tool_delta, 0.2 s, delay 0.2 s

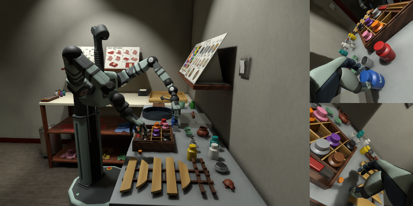R -79 375 822, -1 100 -1, 98 0 -21, 45, tips 13 10 104, 20 68 105, 6 69 106, -8 34 55. L 145 412 1212, 0 100 -1, -23 1 97, 28, tips 12 -16 105, 20 -57 105, 5 -56 106, -8 -34 55. Base. Camera 1282, 0 25 97, 100 -1 0

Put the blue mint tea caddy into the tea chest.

R500500500500500500501t500500500i500500500m500501500r500500500 L500500484500500500483t501485497i499507499m500504498r500500497 B500500500
